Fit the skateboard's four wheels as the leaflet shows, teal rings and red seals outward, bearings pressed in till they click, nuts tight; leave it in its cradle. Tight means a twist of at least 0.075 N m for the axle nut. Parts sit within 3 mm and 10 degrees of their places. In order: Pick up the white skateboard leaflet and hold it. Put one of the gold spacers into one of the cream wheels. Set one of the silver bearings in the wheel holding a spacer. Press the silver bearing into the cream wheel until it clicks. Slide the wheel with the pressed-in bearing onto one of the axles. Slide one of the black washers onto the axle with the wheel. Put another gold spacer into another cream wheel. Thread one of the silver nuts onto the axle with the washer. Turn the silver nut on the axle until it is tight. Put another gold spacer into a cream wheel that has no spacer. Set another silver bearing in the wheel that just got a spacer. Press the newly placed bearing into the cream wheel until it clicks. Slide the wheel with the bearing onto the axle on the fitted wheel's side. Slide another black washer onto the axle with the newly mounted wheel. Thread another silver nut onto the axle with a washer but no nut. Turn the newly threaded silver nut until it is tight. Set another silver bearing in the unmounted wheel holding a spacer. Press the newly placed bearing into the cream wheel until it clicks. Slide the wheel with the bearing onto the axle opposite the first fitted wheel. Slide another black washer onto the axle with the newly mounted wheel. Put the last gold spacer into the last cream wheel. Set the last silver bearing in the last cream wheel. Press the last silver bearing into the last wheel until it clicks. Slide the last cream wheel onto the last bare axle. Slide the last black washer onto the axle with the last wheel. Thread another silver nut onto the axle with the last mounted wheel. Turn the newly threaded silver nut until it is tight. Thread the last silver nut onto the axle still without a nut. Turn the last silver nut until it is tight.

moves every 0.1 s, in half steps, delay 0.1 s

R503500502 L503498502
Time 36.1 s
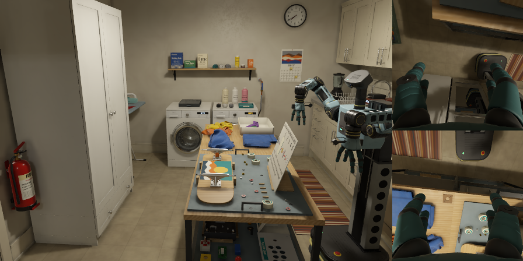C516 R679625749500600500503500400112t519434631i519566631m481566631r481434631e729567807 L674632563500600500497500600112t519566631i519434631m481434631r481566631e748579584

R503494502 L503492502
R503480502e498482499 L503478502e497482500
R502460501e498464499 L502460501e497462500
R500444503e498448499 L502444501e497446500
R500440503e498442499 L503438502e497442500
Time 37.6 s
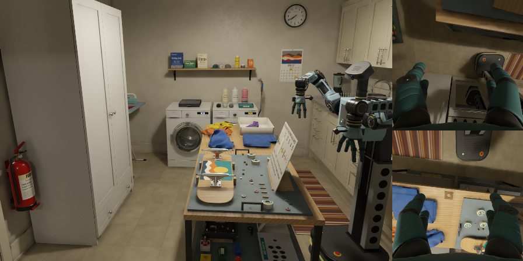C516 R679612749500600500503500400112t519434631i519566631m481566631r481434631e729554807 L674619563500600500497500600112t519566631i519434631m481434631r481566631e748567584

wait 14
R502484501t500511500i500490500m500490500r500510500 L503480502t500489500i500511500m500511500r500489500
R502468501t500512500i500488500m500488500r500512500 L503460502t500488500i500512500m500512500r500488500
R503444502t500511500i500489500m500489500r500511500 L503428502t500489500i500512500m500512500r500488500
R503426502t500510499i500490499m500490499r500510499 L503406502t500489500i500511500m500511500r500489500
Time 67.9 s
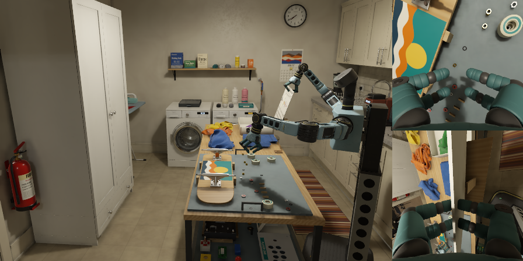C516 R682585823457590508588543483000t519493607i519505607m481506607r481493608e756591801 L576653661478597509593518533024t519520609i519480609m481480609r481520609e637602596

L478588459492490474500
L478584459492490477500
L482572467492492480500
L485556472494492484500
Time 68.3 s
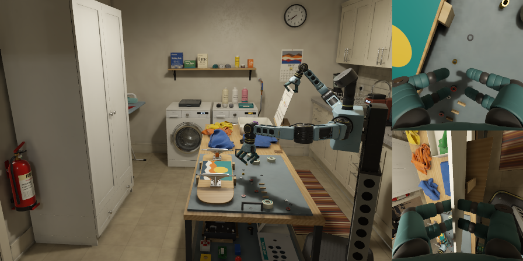C516 R682585823457590508588543483000t519493607i519505607m481506607r481493608e756591801 L572668654493600503592506538024t519520609i519480609m481480609r481520609e634606601

L493534483
L498516489
hold
hold
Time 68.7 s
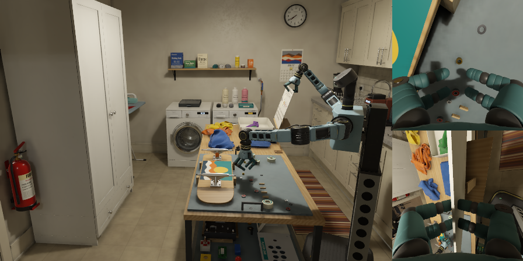C516 R682585823458590508588543483000t519493607i519505607m481506607r481493608e756591801 L570675650500600500591499541024t519520609i519480609m481480609r481520609e632609605

hold
hold
Rt500510490i500487490r500516482
hold
L500498497
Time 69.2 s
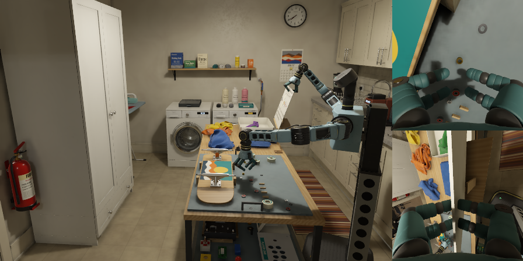C516 R682585823458590508588543483000t519493607i519505607m481506607r481493608e756591801 L570675650500600500591500541024t519520609i519480609m481480609r481520609e632609605

hold
hold
hold
L504516501
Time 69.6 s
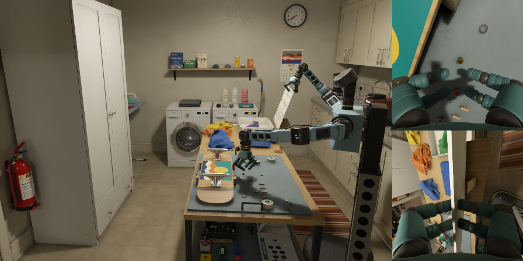C516 R682585823457590508588543483000t519493607i519505607m481506607r481493608e756591801 L570675650500600500591500541024t519520609i519480609m481480609r481520609e632609605

L508530503
L508542503
L506540502
L506528499500500500500
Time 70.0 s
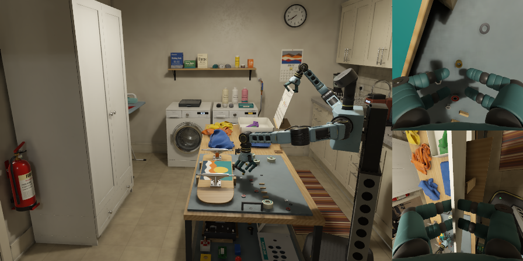C516 R682585823457590508588543483000t519493607i519505607m481506607r481493608e756591801 L571680651500600500591500541024t519520609i519480609m481480609r481520609e632610606

hold
hold
hold
hold
L501500498
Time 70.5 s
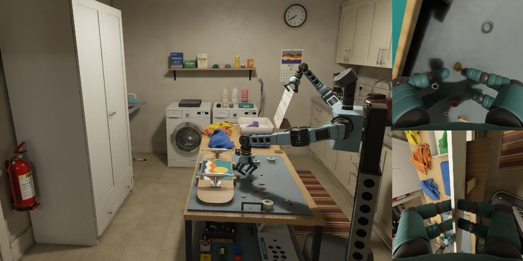C516 R682585823457590508588543483000t519493607i519505607m481506607r481493608e756591801 L571683651500600500591500541024t519520609i519480609m481480609r481520609e632611606

L501504498
L501506498
L501508498
L501508498
L503508500
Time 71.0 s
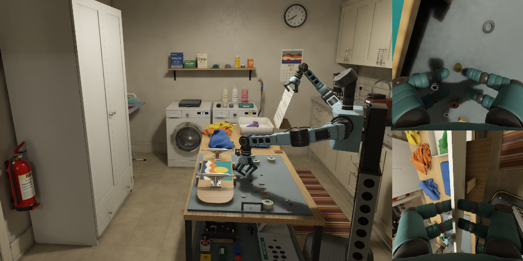C516 R682585823457590508588543483000t519493607i519505607m481506607r481493608e756591801 L571684651500600500591500541024t519520609i519480609m481480609r481520609e631612606

L503508500
L503508500
L501508498
L501508498
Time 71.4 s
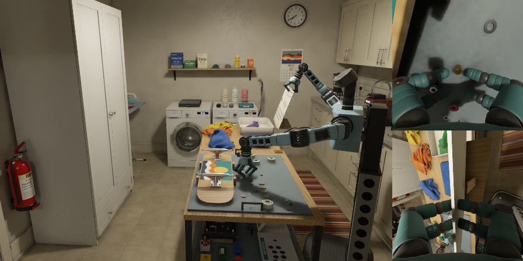C516 R682585823457590508588543483000t519493607i519505607m481506607r481493608e756591801 L571685651500600500591500541024t519520609i519480609m481480609r481520609e631612607

L502508497
L502508497
L501498498
hold
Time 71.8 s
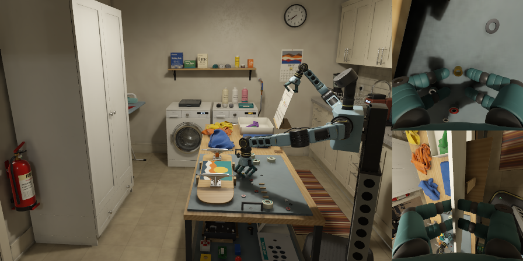C516 R683585823457590508588543483000t519493607i519505607m481506607r481493608e756591801 L571686651500600500591500541024t519520609i519480609m481480609r481520609e631613607

hold
hold
hold
L504498498
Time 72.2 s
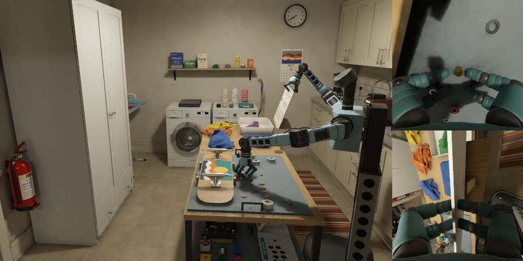C516 R682585823458590508588543483000t519493607i519505607m481506607r481493608e756591801 L571686651500600500591500541024t519520609i519480609m481480609r481520609e631613607

Lt500495500i500504500m500504500r500496500
L504494498t500497498i500505497m500505497r500495497
L504488498499502502500t500497500i500504500m500504500r500496500
Lt500496498i500506497m500506497r500494497
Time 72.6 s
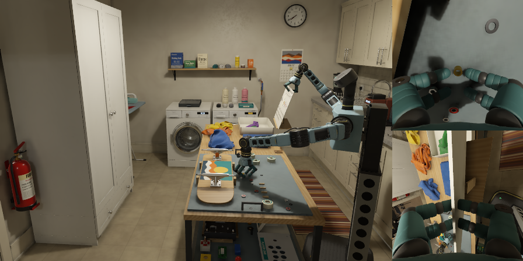C516 R682585823457590508588543483000t519493607i519505607m481506607r481493608e756591801 L571686651500600500591500541018t519517609i519483608m481483608r481517608e631612607

Lt500499501i500500501m500500501r500500501
L502496497500500500500t500497498i500505498m500505498r500495498
Lt500501501i500498502m500498502r500502502
hold
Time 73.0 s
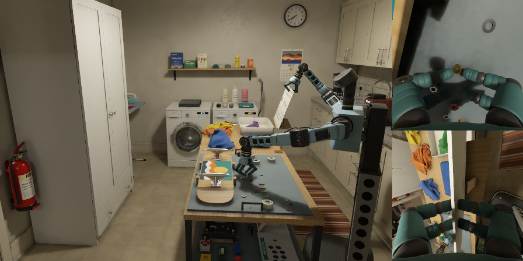C516 R682585823457590508588543483000t519493607i519505607m481506607r481493608e756591801 L571685651500600500592501540012t519514608i519487608m481487608r481513608e632612606

hold
L500498500t500496501i500504501m500504501r500496501
L500498500501498498500t500495500i500505500m500505500r500495500
Lt500495500i500505500m500505500r500495500
Lt500495500i500505500m500505500r500495500
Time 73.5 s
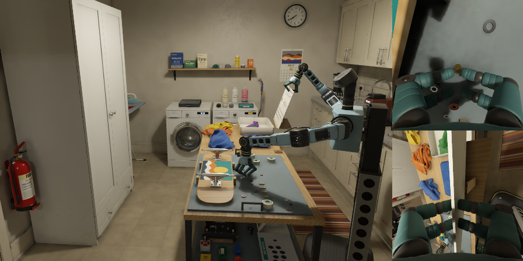C516 R682585823457590508588543483000t519493607i519505607m481506607r481493608e756591801 L571685651500600500591500541006t519511609i519489609m481489609r481511609e631612607

L501500498t500495500i500505500m500505500r500495500
Lt500501500i500500499m500505500r500495500
Lt500499499i500502499m500501499r500499499
Lt500497497i500505496m500503497r500497497
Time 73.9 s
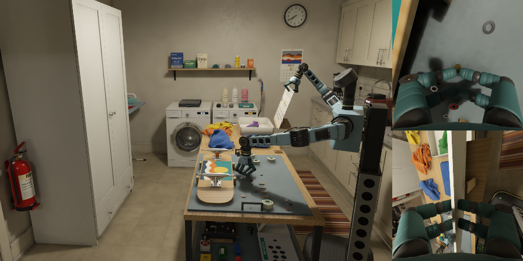C516 R683585823457590508588543483000t519493607i519505607m481506607r481493608e756591801 L571684651500600500591500541003t519510609i519491609m481493610r481507610e631612607

Lt500494496i500508495m500506494r500494494
Lt500493496i500509494m500507494r500493494
L501500498
L501498498m500506496r500494496
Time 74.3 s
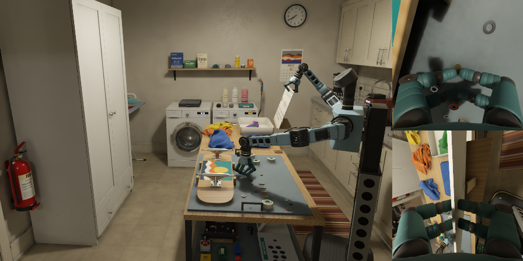C516 R683585823457590508588543483000t519493607i519505607m481506607r481493608e756591801 L571684651500600500591500541003t519510609i519491609m481494607r481506607e631612607

hold
hold
L502498497
Ri500488491m500487491r500517481
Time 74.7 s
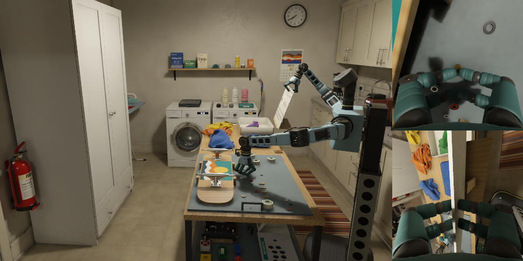C516 R682585823457590508588543483000t519493607i519505607m481506607r481493608e756591801 L571684651500600500591500541003t519509609i519490609m481494607r481506607e631612607

L502496497
L503494500500502500500
L505478506500504500500
L513464517500508500500
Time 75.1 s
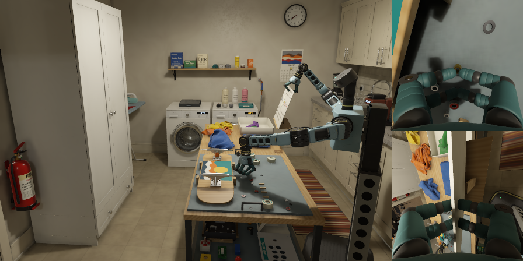C516 R682585823457590508588543483000t519493607i519505607m481506608r481493608e756591801 L571683651500600500592500540003t519509609i519490610m481494607r481506607e631612607

L525456540500518500500
L539462562500528500500
L547466578500536500500
L550470585500540500500
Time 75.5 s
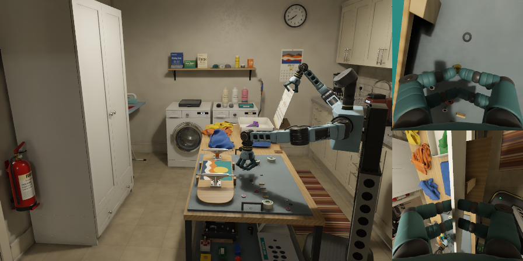C516 R682585823457590508588543483000t519493607i519505607m481506608r481493608e756591801 L575678658500600500595500531003t519509609i519490610m481494607r481506607e631610607

L551472586500540500500
L552472585501540498500
L552472585501540498500
L552472585501540498500
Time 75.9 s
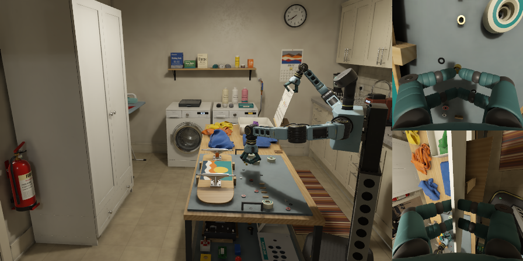C516 R682585823458590508588543483000t519493607i519505607m481506608r481493608e756591801 L584673674500600500600500506003t519509609i519490610m481494607r481506607e629608613

L551472586501540498500
L549472582500538500500e491486550
L543476570500532500500e492488549
L535482555500526500500t500495497i500510492e494488543
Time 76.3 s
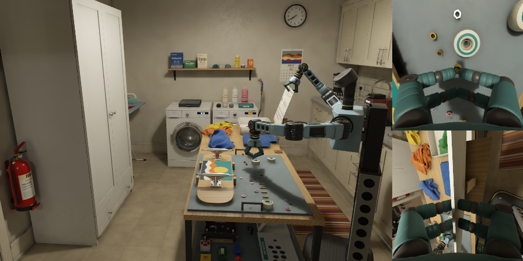C516 R682585824458590508588543483000t519493607i519505607m481506608r481493608e756591801 L592668688500600499599500484003t519509609i519490610m481494607r481506607e628606620

L523488534
L513492517503508500500
hold
hold
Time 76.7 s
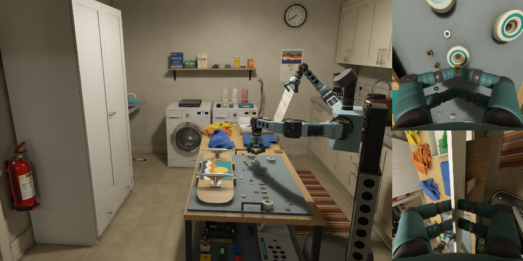C516 R683585824457590508588543482000t519493607i519505607m481506608r481493608e756591801 L595667693500600500597500477003t519509609i519490610m481494607r481506607e628605623

hold
hold
hold
hold
L501500496
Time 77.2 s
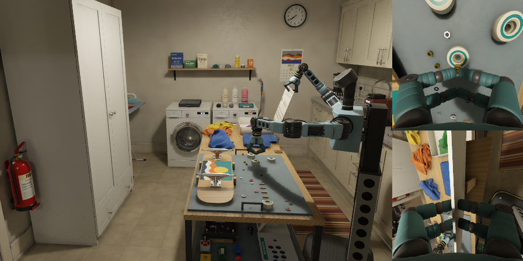C516 R683585824457590508588543483000t519493607i519505607m481506608r481493608e756591801 L595667692500600500597500477003t519509610i519490610m481494607r481506607e628605623

hold
L501500496
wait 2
L502514497
L501528498
L503546500500502500500
L503556500
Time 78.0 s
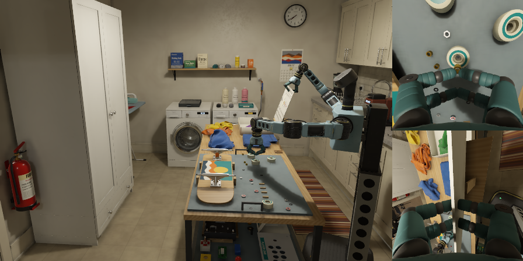C516 R683585824457590508588543483000t519493607i519505607m481506608r481493608e756591801 L595670692500600500597500477003t519509610i519490610m481494607r481506607e627607623

L504554498
L504544498
L504526498
hold
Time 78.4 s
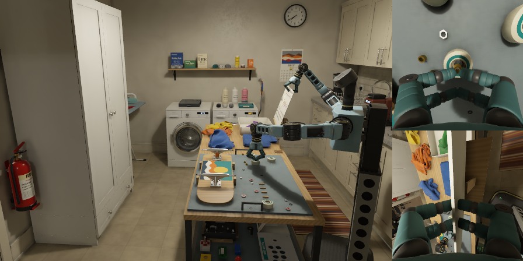C516 R682585824457590508588543483000t519493607i519505607m481506608r481493608e756591801 L595678693500600500597499476003t519509610i519490610m481494607r481506607e627610624

hold
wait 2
L500500497
L500502497
L500504497
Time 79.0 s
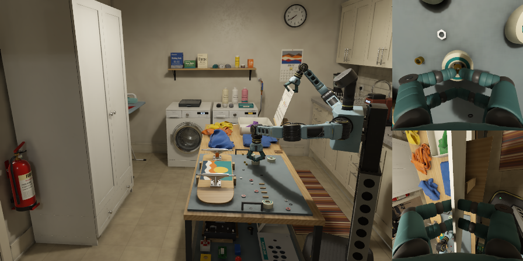C516 R683585824457590508588543482000t519493607i519505607m481506608r481493608e756591801 L595679693500600500597500476003t519509610i519490610m481494607r481506607e627610624

L501504498
L501504498
L502504497
hold
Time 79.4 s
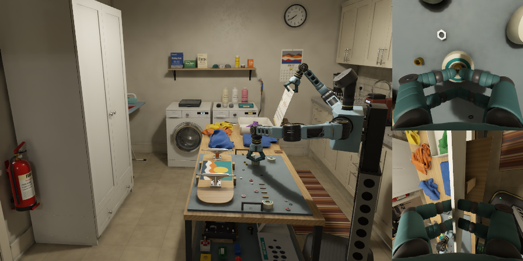C516 R683585824457590508588543483000t519493607i519505607m481506608r481493608e756591801 L595680693500600500597500476003t519509610i519491609m481494607r481506607e627611624

Rt500510491i500488492m500487490
hold
hold
Lt500497498i500505496m500503498r500497498
